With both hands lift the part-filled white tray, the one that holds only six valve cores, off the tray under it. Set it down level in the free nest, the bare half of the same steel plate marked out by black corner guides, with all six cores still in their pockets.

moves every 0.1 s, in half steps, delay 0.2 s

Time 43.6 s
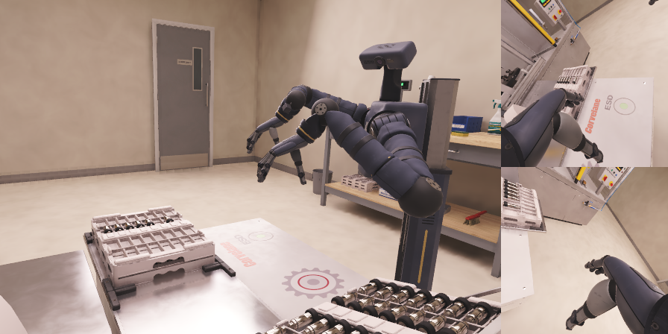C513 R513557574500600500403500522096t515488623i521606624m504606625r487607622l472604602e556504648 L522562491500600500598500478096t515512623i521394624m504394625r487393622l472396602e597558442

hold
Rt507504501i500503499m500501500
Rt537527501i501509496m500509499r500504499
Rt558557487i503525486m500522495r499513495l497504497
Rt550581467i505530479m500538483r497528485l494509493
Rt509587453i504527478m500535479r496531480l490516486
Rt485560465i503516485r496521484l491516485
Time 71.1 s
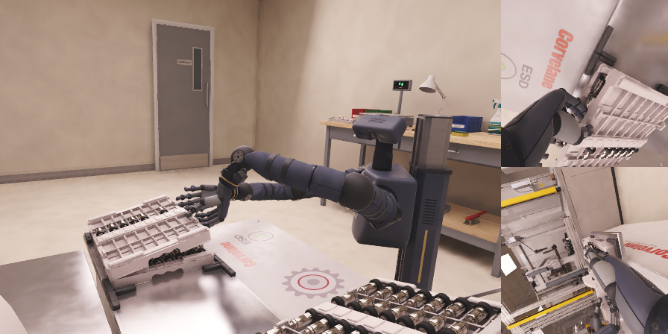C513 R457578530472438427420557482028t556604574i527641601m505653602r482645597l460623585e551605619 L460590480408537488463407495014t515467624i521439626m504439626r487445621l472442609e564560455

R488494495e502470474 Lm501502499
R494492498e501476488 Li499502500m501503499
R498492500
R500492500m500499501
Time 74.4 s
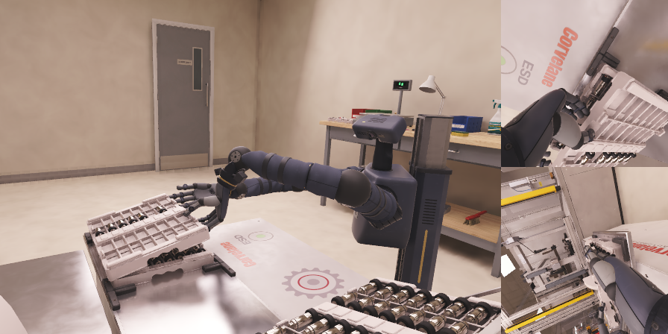C513 R452576527472438427421558482028t556604574i527641600m504651605r482645597l460623585e551594611 L459591480410539481462408492031t515477624i521430625m504431625r487430621l472428609e562558457

Rm502503494 L490494505498486502500t500505500i500494500m500494500r500494500l500494500
Rm502502495 L489494509500484504500
Rm503499499 L485492515498482506500
L481494521496482506500
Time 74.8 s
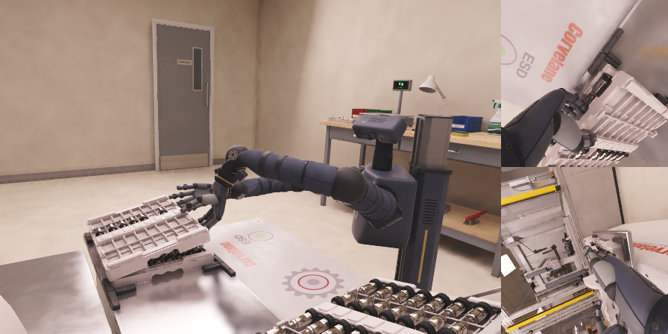C513 R452576527472438427421558482030t556604574i527641600m504656596r482645597l460623585e551594611 L457591480412538472464407489047t515485624i521422625m504422625r487422621l473420609e559557460

R500500500500502500500m499498505 L478494524496484506500
Rm498498505 L474496524497486508500m499501500
Rm498498505 L469500520497490510500i500502500
Rm499498504 L461502513495494512500m498503500r500503501
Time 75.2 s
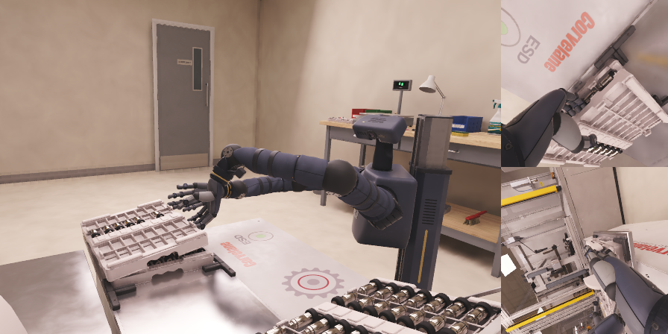C513 R452575527471438427420558482030t556604574i527641600m506656596r482645597l460623585e551594611 L454589483415534460469406486053t515486624i521418625m505418625r487417621l472417609e555553467

Rm500499502 L450504505495496514500i500503500m496503500r500505502
L438506496497498516500i500504500m495504500
L427510487497498518500i499505500m493506501r499507503
R486514499 L488514499500500498500t500502500i499504500m491506500l500498500
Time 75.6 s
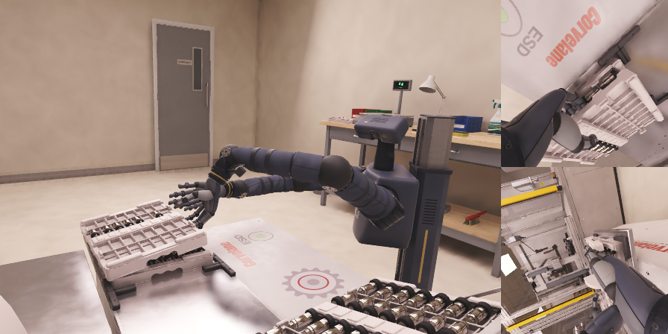C513 R453574527472438427420557482029t556604574i527641600m504654602r482645597l460623585e551594610 L453589485416529455473404488055t515487624i522417625m509416625r489414619l472417609e552552471

R484516499 L488514501r498511506
R492508501 Lm492505499r499507504
R502498502 Lm492503499r500505504
R498506496 Li499503499
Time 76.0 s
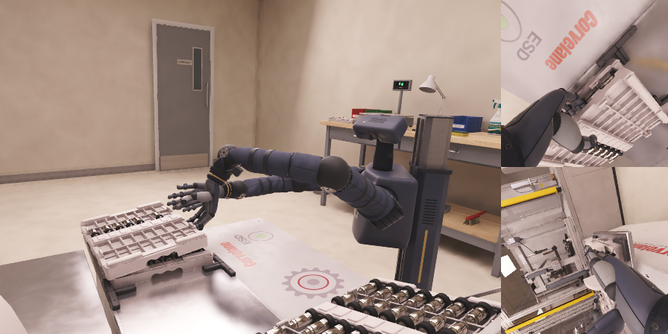C513 R451576527471438427420558483029t556604574i527641600m504653602r482645597l460623585e551594611 L453591484417535457466406490054t515488624i521418626m508419626r487417620l472416609e552552471

hold
L478500502
L480500501m493504499
R494504500 Lm493504499r502505502
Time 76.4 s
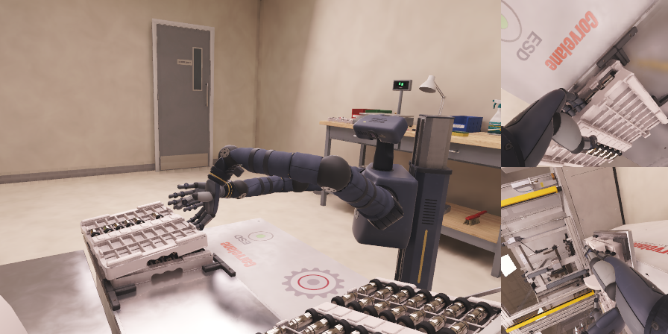C513 R453575527471438427420558483029t556604574i527641600m504653602r482645597l460623585e551594611 L453591484416533456468406490056t515488624i520417625m506418626r486417622l472415609e552552471

L482500501i501504500m492504499r502504502
L484500501501498508500r503504502
L486502501
L486500501r503504501
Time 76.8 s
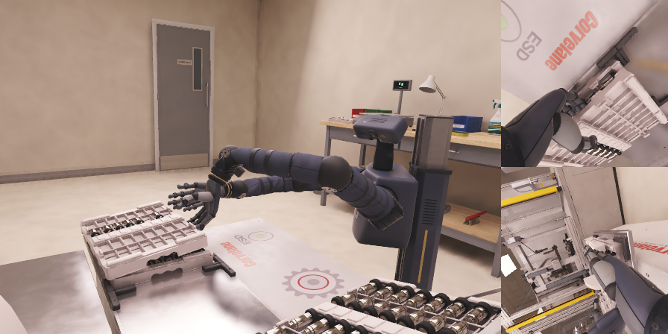C513 R452575527471438427420558483029t556604574i527641600m504653602r482645597l460623585e551594611 L454591484416533456469406490056t515488624i520417625m505418626r485418622l472415609e553552470

L488500501
L490500501m493504498r504503500
Li501503500m493503498
Lr504502500
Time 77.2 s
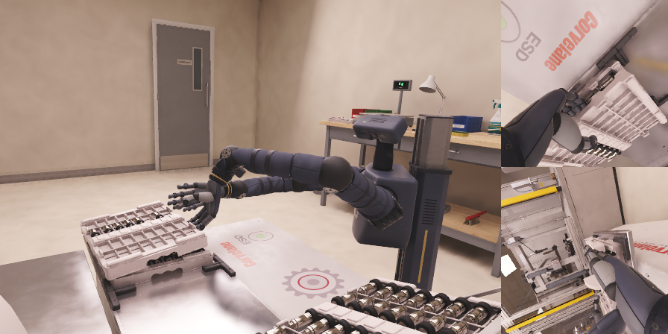C513 R452575527471438427420558483029t556604574i527641600m504653602r482645597l460623585e551594611 L454591484416532456469405490055t515488624i521418625m504419626r485418623l472415609e553552469

L486498503500504506500t500498500m498501499r502502500l500502500
Ri500500499 L486498501500514506500m499501500r502503500
L486498499500524504500i499502500
R498502500 L486498497500530504500r501503501
